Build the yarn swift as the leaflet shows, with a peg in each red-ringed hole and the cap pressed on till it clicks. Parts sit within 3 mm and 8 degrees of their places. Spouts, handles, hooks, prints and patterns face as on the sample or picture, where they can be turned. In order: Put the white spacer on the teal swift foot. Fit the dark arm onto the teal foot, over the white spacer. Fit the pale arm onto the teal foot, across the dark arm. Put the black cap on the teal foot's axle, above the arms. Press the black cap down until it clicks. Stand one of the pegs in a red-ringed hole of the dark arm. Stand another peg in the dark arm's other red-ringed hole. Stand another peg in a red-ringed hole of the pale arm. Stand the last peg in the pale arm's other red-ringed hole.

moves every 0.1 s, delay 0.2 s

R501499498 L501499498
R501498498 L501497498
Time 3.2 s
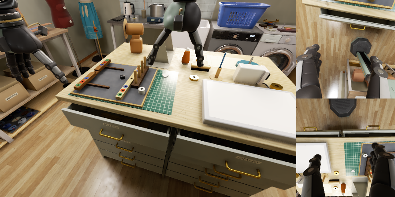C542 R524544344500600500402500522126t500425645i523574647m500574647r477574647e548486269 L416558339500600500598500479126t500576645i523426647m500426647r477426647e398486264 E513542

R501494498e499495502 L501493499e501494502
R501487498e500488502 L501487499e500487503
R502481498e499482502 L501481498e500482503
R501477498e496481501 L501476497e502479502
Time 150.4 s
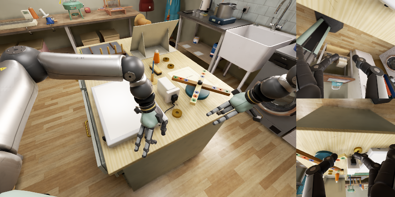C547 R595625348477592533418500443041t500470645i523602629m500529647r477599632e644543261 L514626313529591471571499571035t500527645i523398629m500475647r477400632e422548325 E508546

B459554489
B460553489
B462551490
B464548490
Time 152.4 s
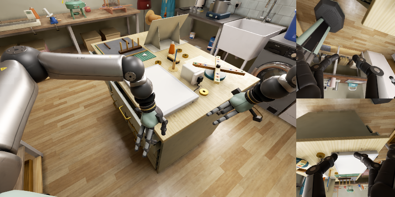C547 R595625348477592533418500443041t500470645i523602629m500529647r477599632e640543258 L514626313529591471571500571035t500527645i523398629m500475647r477400632e419548323 E508546

hold
hold
hold
hold
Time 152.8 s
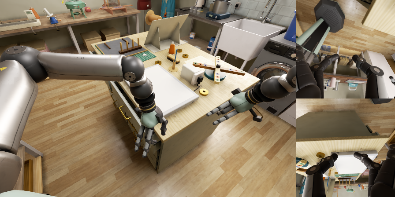C547 R595625348477592533418500443041t500470645i523602629m500529647r477599632e641543258 L514626313529591471571500571035t500527645i523398629m500475647r477400632e420548323 E508546

B501501500
B502503499
B505506498
B508510498
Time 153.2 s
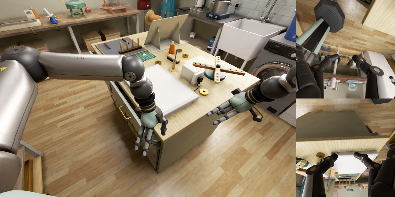C547 R595625348477592533418500443041t500470645i523602629m500529647r477599632e641543258 L514626313529591471571500571035t500527645i523398629m500475647r477400632e419548323 E508546

B511513497
B513516496
B516519496
B518522495
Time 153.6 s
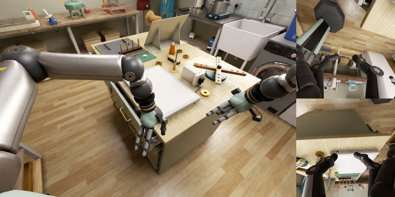C547 R594625349477592533418500443041t500470645i523602629m500529647r477599632e640543259 L514626313529591471571500571035t500527645i523398629m500475647r477400632e419548324 E508546

B521525494
B524529493
B526531493
B528534492
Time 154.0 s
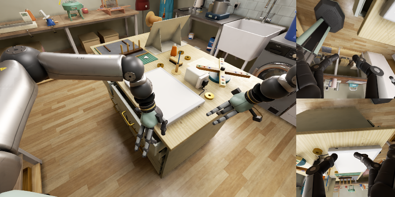C547 R595625349477592533418500443041t500470645i523602629m500529647r477599632e641543257 L514626313529591471571500571035t500527645i523398629m500475647r477400632e420548322 E508546

B530536491
B532539490
B534541490
B536543490
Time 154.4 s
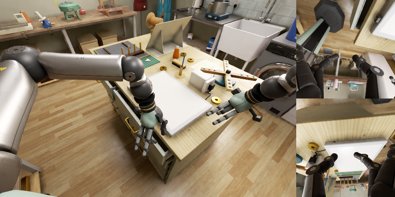C547 R595625349477592533418500443041t500470645i523602629m500529647r477599632e642543257 L514626313529591471571500571035t500527645i523398629m500475647r477400632e420548321 E508546

B538546489
B539547489
B541549488
B543551488
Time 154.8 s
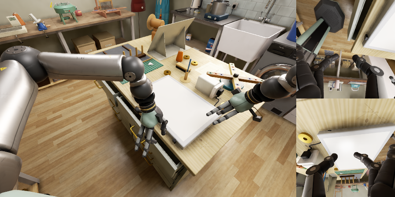C547 R595625349477592533418500443041t500470645i523602629m500529647r477599632e643543256 L514626313529591471571500571035t500527645i523398629m500475647r477400632e421548321 E508546

B544552488
B544553487
B546555487
B546555487
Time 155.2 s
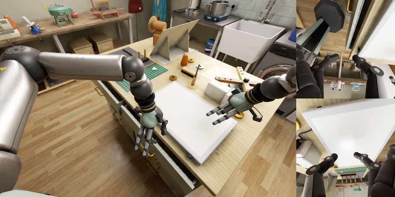C547 R595625348477592533418500443041t500470645i523602629m500529647r477599632e641543258 L514626313529591471571500571035t500527645i523398629m500475647r477400632e419548323 E508546

B547556487
B547557486
B548557486
B548556486
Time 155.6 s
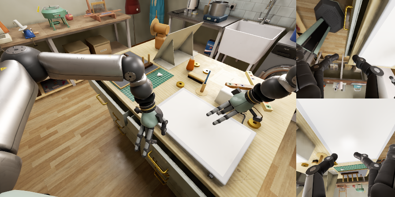C547 R595625348477592533418500443041t500470645i523602629m500529647r477599632e641543258 L514626313529591471571500571035t500527645i523398629m500475647r477400632e419548323 E508546

B548557486
B548557486
B547557487
B547557487
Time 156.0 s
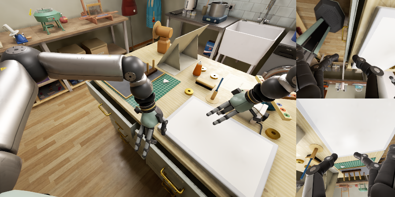C547 R595625348477592533418500443041t500470645i523602629m500529647r477599632e641543258 L514626313529591471571500571035t500527645i523398629m500475647r477400632e419548323 E508546

B547556486
B546555486
B544553487
B544552488
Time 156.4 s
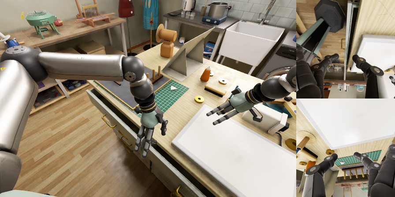C547 R595625348477592533418500443041t500470645i523602629m500529647r477599632e644543256 L514626313529591471571500571035t500527645i523398629m500475647r477400632e422548320 E508546

B542550488
B542550488
B540548488
B538546489
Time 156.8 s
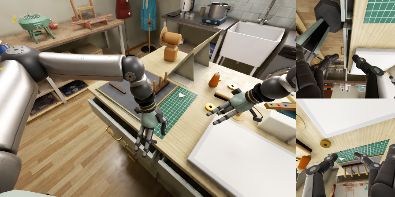C547 R595625348477592533418500443041t500470645i523602629m500529647r477599632e643543256 L514626313529591471571500571035t500527645i523398629m500475647r477400632e421548320 E508546

B536543490
B534541491
B533540491
B530537491
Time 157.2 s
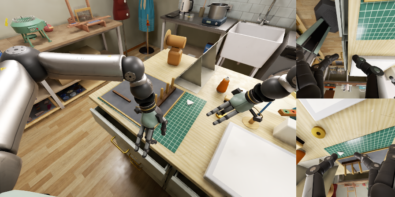C547 R595625348477592533418500443041t500470645i523602629m500529647r477599632e643543255 L514626312529591471571500571035t500527645i523398629m500475647r477400632e422548320 E508546

B528534491
B526531492
B524528493
B521526494
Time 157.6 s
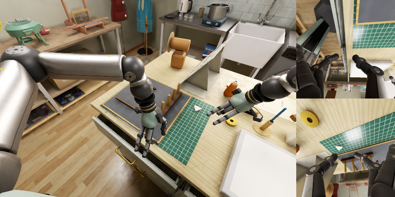C547 R595625348477592533418500443041t500470645i523602629m500529647r477599632e643543256 L514626312529591471571500571035t500527645i523398629m500475647r477400632e421548321 E508546

B519523495
B516520495
B514516496
B511513497
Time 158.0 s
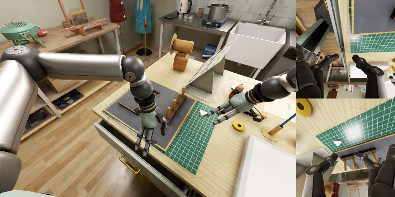C547 R595625348477592533418500443041t500470645i523602629m500529647r477599632e642543256 L514626312529591471571500571035t500527645i523398629m500475647r477400632e420548322 E508546

B508510498
B505507498
B503504499
hold
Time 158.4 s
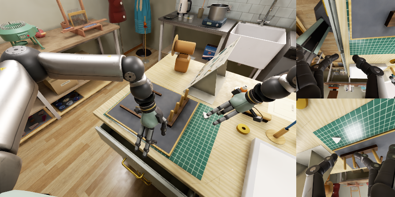C547 R595625348477592533418500443041t500470645i523602629m500529647r477599632e641543257 L514626312529591471571500571035t500527645i523398629m500475647r477400632e420548322 E508546

hold
hold
L501499512501494502500
L502499525501487503500
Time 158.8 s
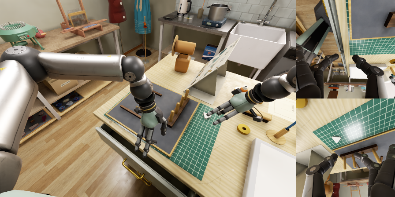C547 R595625348477592533418500443041t500470645i523602629m500529647r477599632e641543258 L514626313529591471571500571035t500527645i523398629m500475647r477400632e419548323 E508546

L503499532501483503500
L504499534502482504500
L507499535502482504500
L509499534502482503500
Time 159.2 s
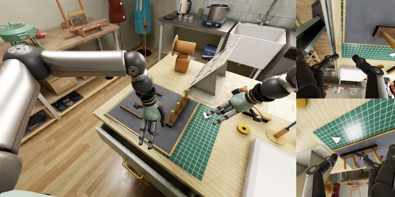C547 R595625348477592533418500443041t500470645i523602629m500529647r477599632e641543258 L516626324530593478556502583035t500527645i523398629m500475647r477400632e421548324 E508546

L510499534502481502500
L511499533502481501500
L513499533502481501500
L515499532502481501500
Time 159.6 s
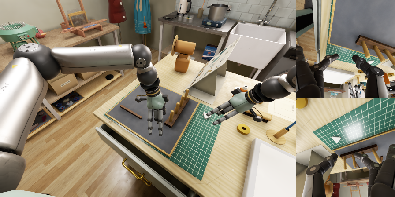C547 R595625348477592533418500443041t500470645i523602629m500529647r477599632e641543258 L520626340530595489530502595035t500527645i523398629m500475647r477400632e426547325 E508546

L517498531502481500500
L518498530502481500500e525498502
L520498529502481499500
L521498527502482498500
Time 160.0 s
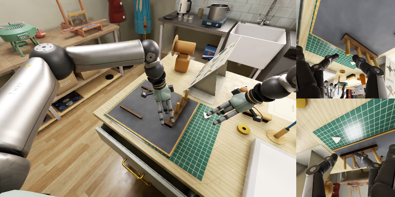C547 R595625348477592533418500443041t500470645i523602629m500529647r477599632e641543258 L528626354531595499501500600035t500527645i523398629m500475647r477400632e435548326 E508546

L522499527502481498500
L523499526502481498500
L525499525502482497500
L526498523502482497500
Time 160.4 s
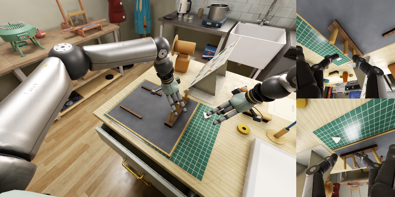C547 R595625348477592533418500443041t500470645i523602629m500529647r477599632e641543258 L538626367531594510473499596035t500527645i523398629m500475647r477400632e447548327 E508546

L526498521502482496500
L526498519502483496500
L521498515502486496500
L515498510502490497500
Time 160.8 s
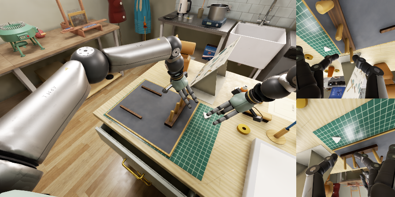C547 R595625348477592533418500443041t500470645i523602629m500529647r477599632e640543257 L549626378531593520448499585035t500527645i523398629m500475647r477400632e461549325 E508546

L507499505501495498500
L501499501
hold
hold
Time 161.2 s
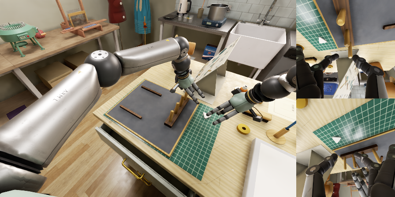C547 R594625348477592533418500443041t500470645i523602629m500529647r477599632e640543258 L555626382532591525437500578035t500527645i523398629m500475647r477400632e470551323 E508546

hold
hold
L497499498
hold
L497499498
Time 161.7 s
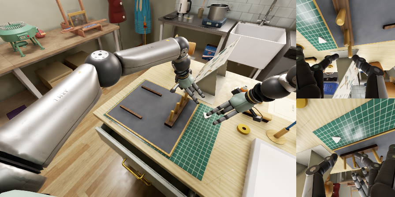C547 R595625348477592533418500443041t500470645i523602629m500529647r477599632e640543258 L556626382532591525438500578035t500527645i523398629m500475647r477400632e470551323 E508546

hold
hold
hold
hold
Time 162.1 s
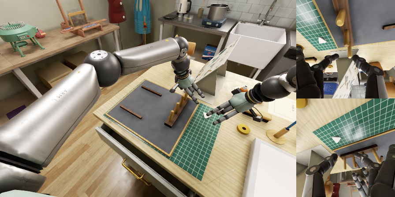C547 R595625348477592533418500443041t500470645i523602629m500529647r477599632e640543258 L555626382532591525438500578035t500527645i523398629m500475647r477400632e469551323 E508546

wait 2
L496509497
L495520496500499500500
L496525497
L498524498
L498520498
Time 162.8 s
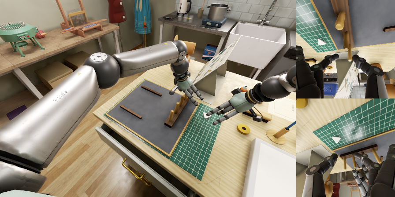C547 R595625348477592533418500443041t500470645i523602629m500529647r477599632e640543258 L554630382531591525437500578035t500527645i523398629m500475647r477400632e468553324 E508546

L499513499
L499506499
hold
L498499498
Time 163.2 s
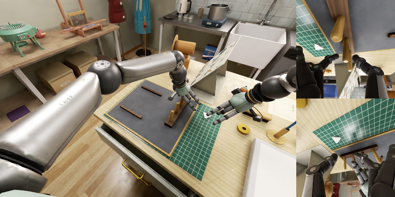C547 R595625348477592533418500443041t500470645i523602629m500529647r477599632e640543257 L554639381531591526437500578035t500527645i523398629m500475647r477400632e469559323 E508546

hold
hold
hold
Rt500503500m500496500 Lt500496500m500504500r500497497
Rm500494499 Lt500495500m500505500
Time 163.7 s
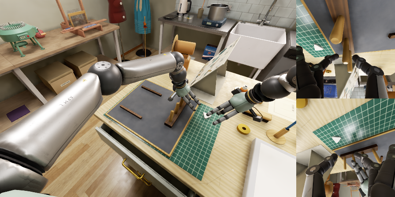C547 R595625348477592533418500443041t500470645i523602629m500529647r477599632e640543258 L554640382531591526437500578035t500527645i523398629m500475647r477400632e469559323 E508546

Rt500512497i500496504m500481494r500501499 Lt500495500m500506500
Rt500502500i500500499m500499500r500504497 Lt500495500m500506500r500497497
Rt500506499i500499501m500492499r500503497 Lt500495500m500506500
Rt500497502i500502498m500508503r500504496 Lt500495500m500506500r500497497
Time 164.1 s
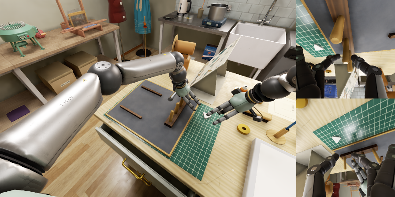C547 R595625348477592533418500443024t500476644i523601631m500518644r477598633e640543258 L554640382531591526437500578025t500523645i523398629m500480647r477400632e469559323 E508546

Rt500497501r500502498 Lt500495500m500506500
Lt500495500m500506500
Lt500489496i500502502m500517492r500498498
Lt500478489i500506505m500533480r500501500
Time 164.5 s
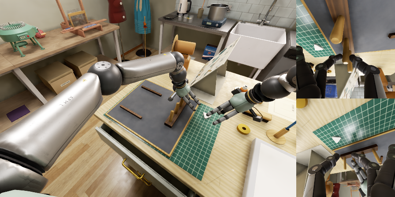C547 R595625348477592533418500443029t500475645i523602630m500522646r477602630e640543258 L554640382531591526437500578016t500518645i523398629m500485647r477401632e469559323 E508546

Lt500470482m500544468r500504503
Li500506505m500542470r500505504
L498492498t500470483i500506505m500544469r500504503
L498479498i500507505
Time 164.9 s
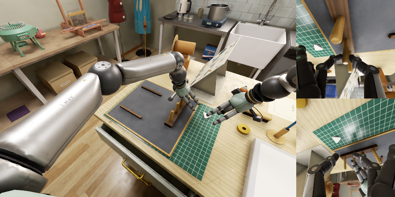C547 R595625348477592533418500443033t500473645i523602629m500525647r477603629e640543258 L554640382531591526437500578012t500516644i523403634m500487646r477407637e469559323 E508546

R495498504500501500500 L490471498t500471484i500507505r500502501
R489498513500504500500 L477470497
R483499523500507499500 L462473497i500505503r500502501e462484508
R479499530499508499500 L452477498i500503502r500504503e454486507
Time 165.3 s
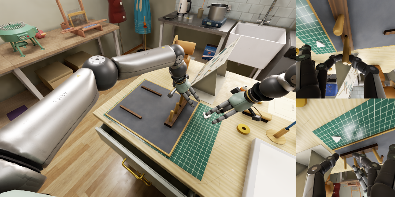C547 R593625350477592533417499444034t500473645i523602629m500525647r477603629e639543259 L551631381531591526437500578011t500515644i523410639m500487646r477410639e466555324 E508546

R477499536499509500500 L447481498499501500500i500503501r500505503e452491504
R476499540500511500500 L446484497e453494501
R475500541501512499500 L447484496i500502501r500500499e451492497
R474498542501512499500 L448482496i500505502r500501500
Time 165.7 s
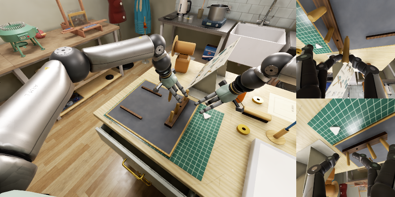C547 R587626362481592534412499453034t500473645i523602629m500525647r477603629e632542272 L535623381532591526437500578011t500515644i523414642m500487646r477413641e446550327 E508546

R474499540501511500500 L447484495i500505503r500502501
R475498539501511500500 L446483497r500505503
R478499535501510500500 L446484497i500504502
R481499529501508500500 L447485497i500501500r500503501
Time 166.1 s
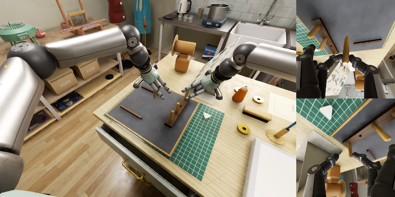C547 R575625383489592538404500471034t500473645i523602629m500525647r477603629e618541289 L509614380532591526438500578011t500515644i523419644m500487646r477417643e424546324 E508546

R486499522501506500500 L449484497
R489499517501505500500 L449483497i500501500e466492482
R493499510501504500500 L451484497500501500500r500502501e468486480
L455486497e473488481
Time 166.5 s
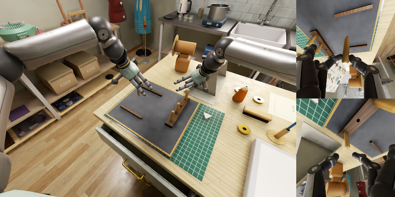C547 R568625396493592539402500483034t500473645i523602629m500525647r477603629e604543299 L486608379532591526438500578011t500515644i523421645m500487646r477421645e406544317 E508546

R501499499501500500500 L461488497
R502499498 L469490497
L480492498
L491496499
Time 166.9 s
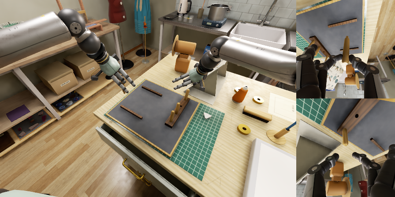C547 R567625398494591540401500485034t500473645i523602629m500525647r477603629e600544302 L467602379532591525438500579011t500515644i523422645m500487646r477422645e393540308 E508546

hold
hold
hold
hold
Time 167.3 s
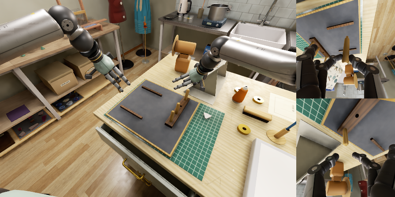C547 R567625398494591540401500485034t500473645i523602629m500525647r477603629e600544301 L463601379532591525438500579011t500515644i523422645m500487646r477423646e389540305 E508546

L501499498
L503499498
hold
hold
hold
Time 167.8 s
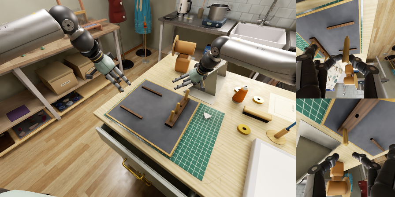C547 R567625398494591540401500485034t500473645i523602629m500525647r477603629e600544301 L463601379532591525438500579011t500515644i523422645m500487646r477423646e390540305 E508546

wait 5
R501500499
hold
R501499499
hold
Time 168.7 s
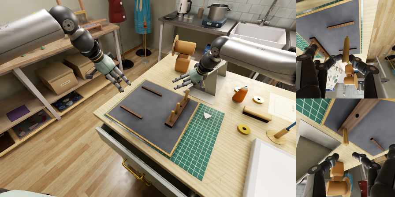C547 R567625398494591540401500485034t500473645i523602629m500525647r477603629e600544301 L463601379532591525438500579011t500515644i523422645m500487646r477423646e390540306 E508546

hold
R499509497
R498520496
R499526497
R500525498e494513504
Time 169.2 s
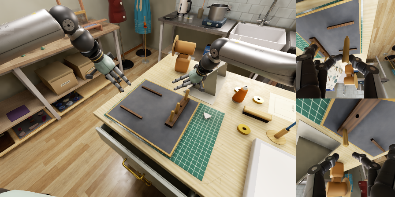C547 R566628398494591540401500485034t500473645i523602629m500525647r477603629e600545302 L463601379532591525438500579011t500515644i523422645m500487646r477423646e390540306 E508546

R501520498
R501513498
R501506498
R500501498
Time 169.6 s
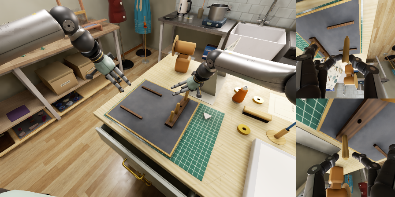C547 R566638397494591540401500485034t500473645i523602629m500525647r477603629e599550302 L463601379532591525438500579011t500515644i523422645m500487646r477423646e390540305 E508546

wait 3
Rt500503500m500496500
Rt500505500m500495500
R501499498m500494500
Rt500505500m500494500
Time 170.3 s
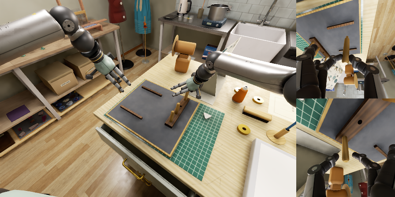C547 R566639398494591540401500485033t500474645i523602629m500524647r477603629e599551302 L463601379532591525438500579011t500515644i523422645m500487646r477423646e390540305 E508546

Rt500505500m500495500
Rt500505500m500494500
Rt500505500m500494500
Rt500505500m500494500
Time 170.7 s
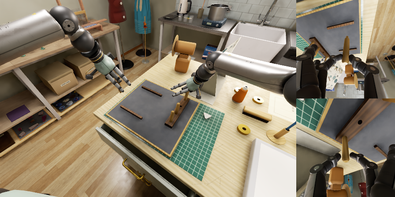C547 R566639398494591540401500485020t500479645i523602629m500517647r477603629e599551302 L463601379532591525438500579011t500515644i523422645m500487646r477423646e390540306 E508546

Rt500510496i500498502m500483492r500498502
Rt500521489i500495505m500467480r500494505
Rt500530483i500494505m500457468
Ri500494505m500458470r500494505
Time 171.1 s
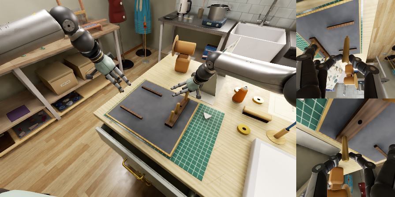C547 R566639398494591540401500485014t500482645i523602629m500514647r477602629e599551302 L463601379532591525438500579011t500515644i523422645m500487646r477423646e390540306 E508546

R500492498t500530484i500494505m500457470r500494505
R500481498i500493505r500493505
R496471495500497500500t500529484i500493505r500493505
R487466490499492500500r500493504
